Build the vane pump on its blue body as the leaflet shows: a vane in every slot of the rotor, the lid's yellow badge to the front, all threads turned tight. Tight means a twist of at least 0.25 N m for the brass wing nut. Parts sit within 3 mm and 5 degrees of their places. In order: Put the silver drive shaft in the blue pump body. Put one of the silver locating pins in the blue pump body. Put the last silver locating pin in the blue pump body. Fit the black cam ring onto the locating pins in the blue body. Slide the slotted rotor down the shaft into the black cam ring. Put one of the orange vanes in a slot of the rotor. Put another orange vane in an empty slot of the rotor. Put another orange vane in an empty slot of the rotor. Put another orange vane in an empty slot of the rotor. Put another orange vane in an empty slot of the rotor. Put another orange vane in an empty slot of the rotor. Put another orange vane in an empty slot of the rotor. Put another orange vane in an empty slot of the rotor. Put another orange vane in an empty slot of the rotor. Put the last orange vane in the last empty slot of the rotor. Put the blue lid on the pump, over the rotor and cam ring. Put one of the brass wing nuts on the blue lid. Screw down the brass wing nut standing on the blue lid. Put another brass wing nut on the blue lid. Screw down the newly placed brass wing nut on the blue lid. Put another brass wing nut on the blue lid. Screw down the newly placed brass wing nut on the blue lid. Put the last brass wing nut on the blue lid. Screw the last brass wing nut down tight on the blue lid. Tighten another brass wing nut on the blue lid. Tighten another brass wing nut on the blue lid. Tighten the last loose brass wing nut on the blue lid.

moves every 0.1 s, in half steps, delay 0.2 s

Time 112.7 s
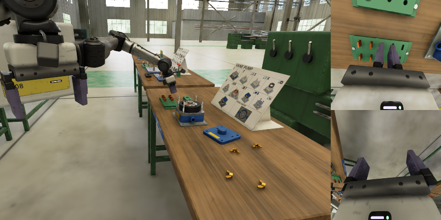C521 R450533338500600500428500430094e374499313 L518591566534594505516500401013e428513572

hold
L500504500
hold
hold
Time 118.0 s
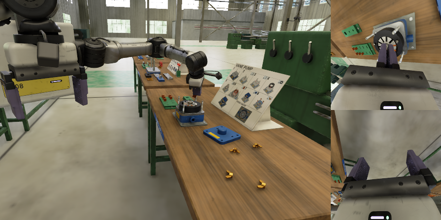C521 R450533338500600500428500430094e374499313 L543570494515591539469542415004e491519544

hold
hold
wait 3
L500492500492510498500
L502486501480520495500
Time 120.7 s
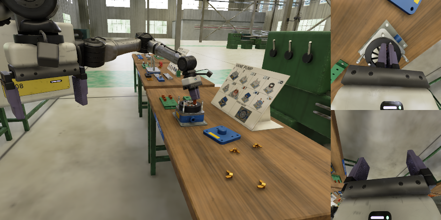C521 R450533338500600500428500430094e374499313 L542577495528593475431501427004e470514560

L500508500
L500510500
L500510500
L500510500
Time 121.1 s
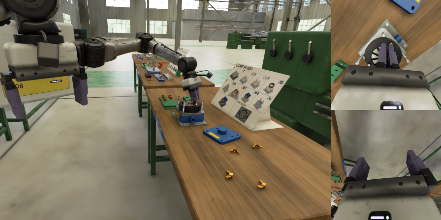C521 R450533338500600500428500430094e374499313 L542579495527593475431500427004e471514559

L500510500
L499510502
L499510502
L499510502
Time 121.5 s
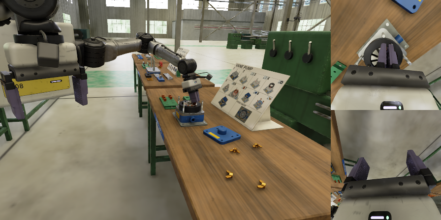C521 R450533338500600500428500430094e374499313 L542581496527593474431500427004e471514559

hold
L497504501502500501500
L497504501
hold
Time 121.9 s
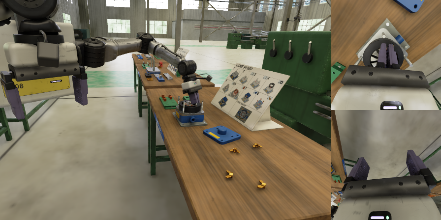C521 R450533338500600500428500430094e374499313 L542582496527593474431500427004e471514559

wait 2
L496502503
L496502503500500500510
L496502503500500500509
hold
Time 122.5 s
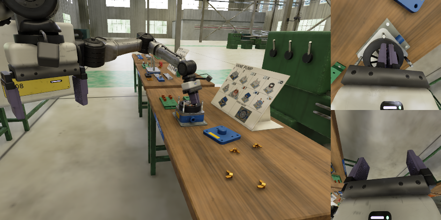C521 R450533338500600500428500430094e374499313 L542583496527593475431500427004e472514559

L496502503
hold
hold
hold
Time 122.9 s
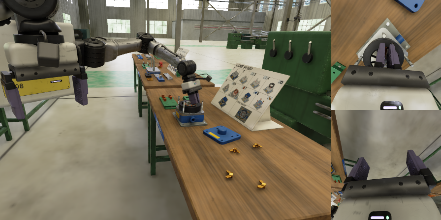C521 R450533338500600500428500430094e374499313 L542583496528593475431501427013e471514559

hold
L496480503e490506506
L495462506501498503500
L490468520505492504500
L480486537507486508500
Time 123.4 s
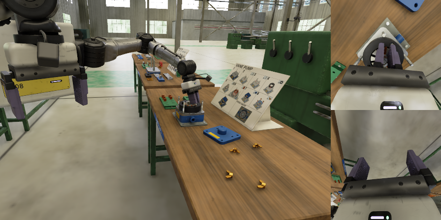C521 R450533338500600500428500430094e374499313 L542581496527593475431500427013e470515559

L465496563511476514500
L451502587514466522500
L443502599516462526500e447476521
L439500602515462528500
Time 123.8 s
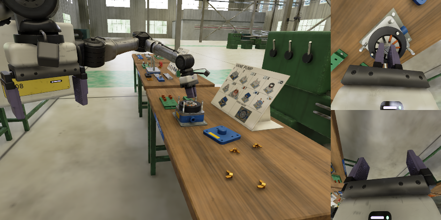C521 R450533338500600500428500430094e374499313 L536577507522596485443500418013e462510563

L438500601512460530500
L438502603512458530500
L439502602509460531500e457480510
L438502601505460531500
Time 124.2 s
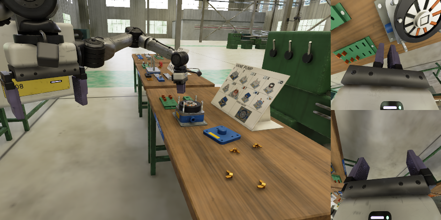C521 R450533338500600500428500430094e374499313 L524577526506600497466500406013e454506566

L437514598502460532500
L439530597502460532500
L447548586500466527500
L456562568498472521500e507524504
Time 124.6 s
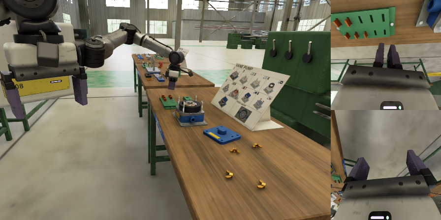C521 R450533338500600500428500430094e374499313 L511579548483599500496499400013e446501568

L471570541499482515500e514532503
L485568522500490509500
L496550507
L501532503
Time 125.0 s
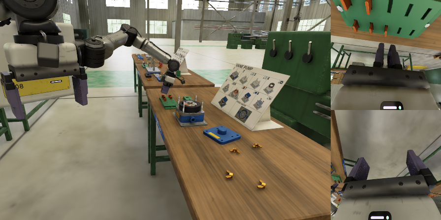C521 R450533338500600500428500430094e374499313 L501591563467594494517500402013e446505568

hold
L500504500
hold
hold
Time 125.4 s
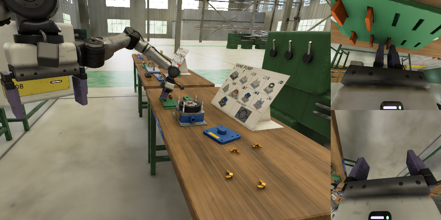C521 R450533338500600500428500430094e374499313 L500599564466594493519500402013e450508568

L500500500500500500487
hold
hold
hold
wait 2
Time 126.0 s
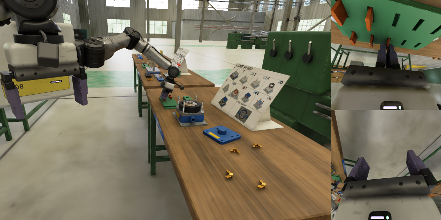C521 R450533338500600500428500430094e374499313 L500599564466594493519500402005e450508568

hold
hold
L499486502
L500470500
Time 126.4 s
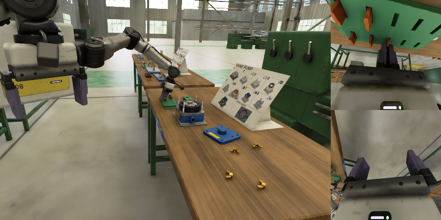C521 R450533338500600500428500430094e374499313 L501599564466594493519500402004e450508568

L503448495500504500500
L511430483500508500500
L520418459500520500500
L532418435500532500500e511476492
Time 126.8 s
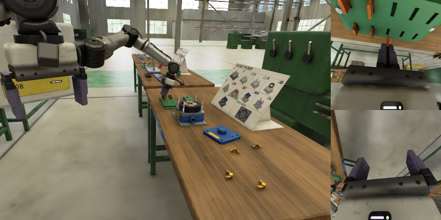C521 R450533338500600500428500430094e374499313 L501591563466594494517500401004e447505568

L544434415500540500500e532492489
L551454400499546502500e554504484
L553476392499550502500e570514479
L553492392500552500500e578522473
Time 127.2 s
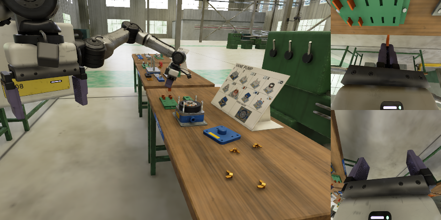C521 R450533338500600500428500430094e374499313 L508575548466594503492501400004e449500566

L553500395498550499500e579530470
L553500397498550499500
L549500404500546500500
L544502415500540500500
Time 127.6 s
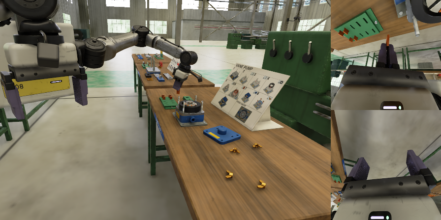C521 R450533338500600500428500430094e374499313 L521573522470594517451500413004e470507559

L532502438500530500500
L519502460498520499500
L508514484
L503524495
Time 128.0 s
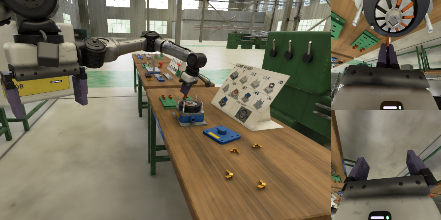C521 R450533338500600500428500430094e374499313 L528573509474594523433500426004e480512553

L500518500
L500508500
hold
hold
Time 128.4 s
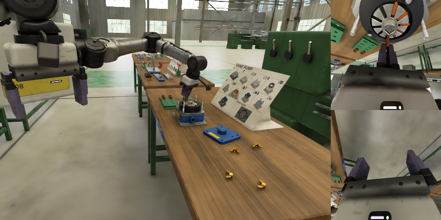C521 R450533338500600500428500430094e374499313 L529576508475594523432500427004e482513551

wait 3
L500502500502500501500
L500504500504502502500
L499506502504502502500
L498506504505502504500
L498508504
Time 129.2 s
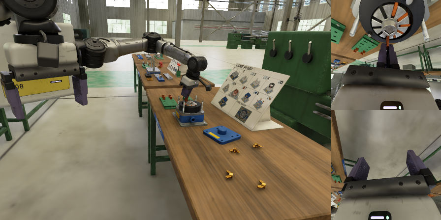C521 R450533338500600500428500430094e374499313 L529577508475594524431500427004e483513551

L500508500504500502500
L500510500
L500510500500500500500
L500510500
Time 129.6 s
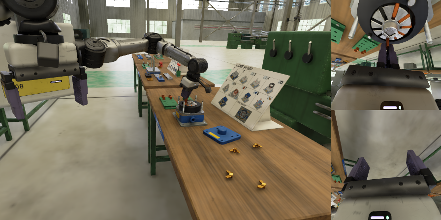C521 R450533338500600500428500430094e374499313 L529578508473592527431501428004e484514550

L503512499
L503512499
L501512498
L501510498
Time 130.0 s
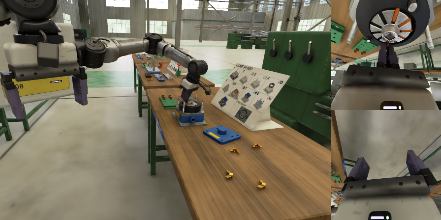C521 R450533338500600500428500430094e374499313 L529581508473592527431501428004e485514549

L501506498
L502504496
hold
hold
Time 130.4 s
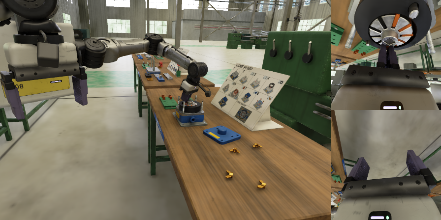C521 R450533338500600500428500430094e374499313 L529583508473592527431501428004e485515549

L503500499
hold
L503500499500500500510
L501500498500500500509
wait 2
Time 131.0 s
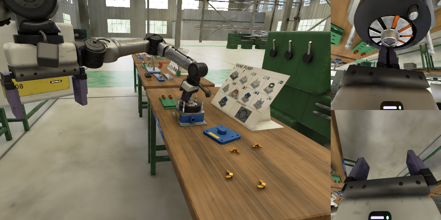C521 R450533338500600500428500430094e374499313 L529583508472592527431500428004e485515549

hold
hold
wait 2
L500480500
L499460502
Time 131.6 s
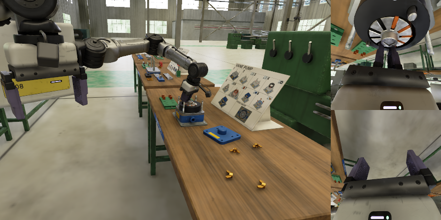C521 R450533338500600500428500430094e374499313 L529583508473592527431500428013e485515549

L499462511497496496500
L494478526495490493500
L489492550490480488500e449474535
L483498572486470482500e425470548
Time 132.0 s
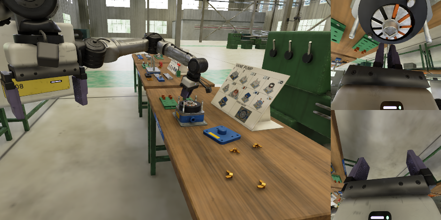C521 R450533338500600500428500430094e374499313 L529577509473593526431501427013e483513550

L480500591483462476500
L479502603483458472500
L477502607484456470500
L477500607487456467500e392488539
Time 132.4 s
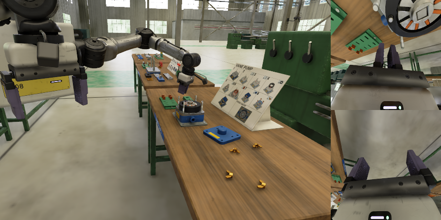C521 R450533338500600500428500430094e374499313 L526576523482598512448501415013e469506559

L480500606492458467500
L481504607493458468500
L480516610496456467500
L481532607499458466500
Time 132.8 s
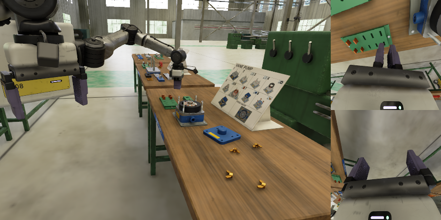C521 R450533338500600500428500430094e374499313 L521577549507600499483501402013e440503569

L483552594501464470500e438536512
L486566575502470477500
L491570547503482486500
L498566523502492492500
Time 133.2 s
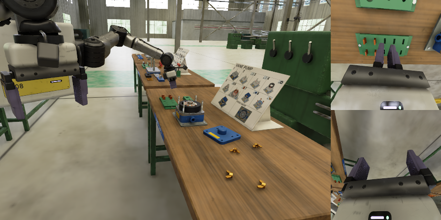C521 R450533338500600500428500430094e374499313 L517585571529596504512500401013e428509572

L501548507
L499530502
L500514500
hold
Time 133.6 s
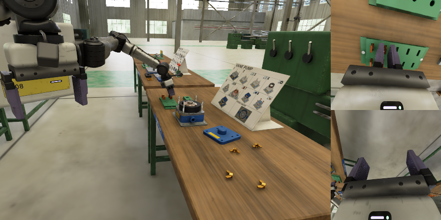C521 R450533338500600500428500430094e374499313 L516598576534594506518500402013e429515572

hold
hold
L500490500
L500480500
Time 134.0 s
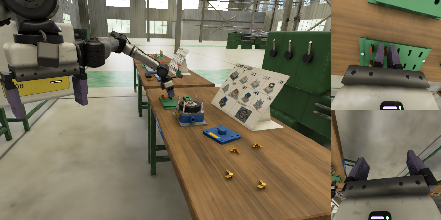C521 R450533338500600500428500430094e374499313 L516599576534594506518500402013e429515572

L500476500
L500480500
L500488500
hold
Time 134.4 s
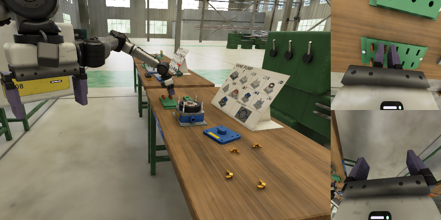C521 R450533338500600500428500430094e374499313 L516595576534594506518500402013e428513572

hold
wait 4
L500510500500498500500
L501520498e506514501
L503524499e506514501
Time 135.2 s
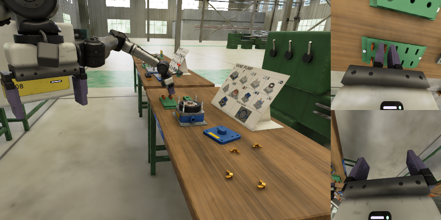C521 R450533338500600500428500430094e374499313 L516594576534594506518500402013e428512572

L503522499e511516501
L503514499
hold
hold
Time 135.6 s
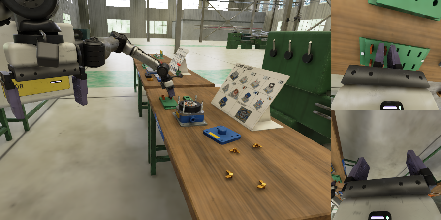C521 R450533338500600500428500430094e374499313 L516598576534594506519500402013e429515572

L499500502502500501487
hold
hold
hold
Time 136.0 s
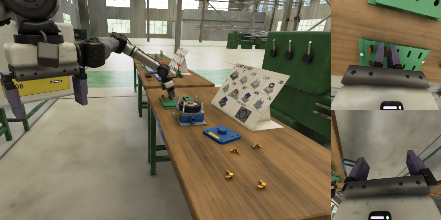C521 R450533338500600500428500430094e374499313 L516599576534594507519500402013e430515572

hold
hold
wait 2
L500486500
L501470498
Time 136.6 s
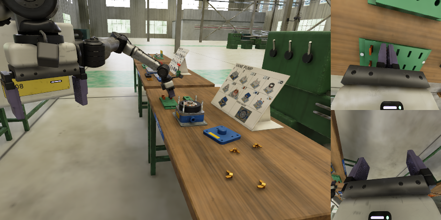C521 R450533338500600500428500430094e374499313 L516599576534594507519501402004e430515572

L503446490
L508428479499502502500
L517416455497506501500
L529418427498510499500e507468495
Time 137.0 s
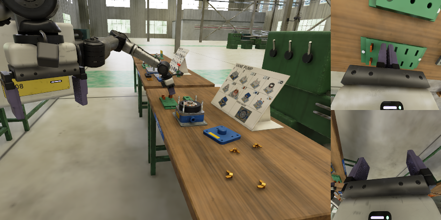C521 R450533338500600500428500430094e374499313 L517592575534594507519501402004e428512572

L537436402500512500500e529480494
L544456388500514500500
L545478384500514500500
L544494386500514500500
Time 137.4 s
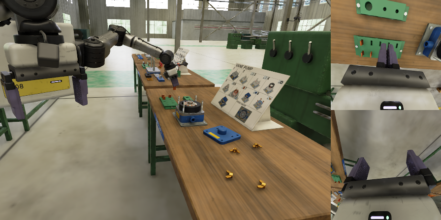C521 R450533338500600500428500430094e374499313 L523575557534594504512500401004e434504570

L542500387498514499500e573512487
L542500387498514499500e577522484
L543500385500514500500
L544500386500514500500
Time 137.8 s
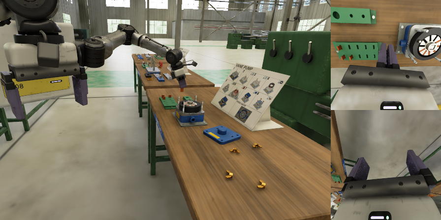C521 R450533338500600500428500430094e374499313 L532573532534594500501500400004e450505567

L542500391498514499500
L536500404498514499500
L525502430500510500500
L515504456500506500500
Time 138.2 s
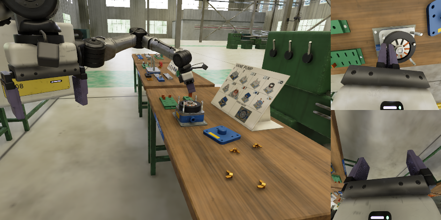C521 R450533338500600500428500430094e374499313 L541573511534594497492500400004e464508562

L508514479
L503524495
L500518500
hold
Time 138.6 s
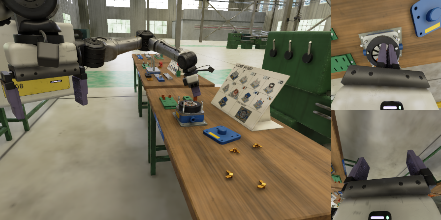C521 R450533338500600500428500430094e374499313 L545574500534594495487500401004e472511558

hold
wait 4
L500502500
L502504501502500501500
L502504501
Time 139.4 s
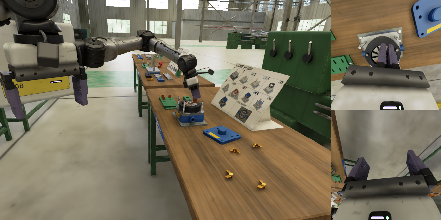C521 R450533338500600500428500430094e374499313 L545577500534594495487500401004e473511558

L502504501
L502508501
L500510500503500499500e503508499
L500510500
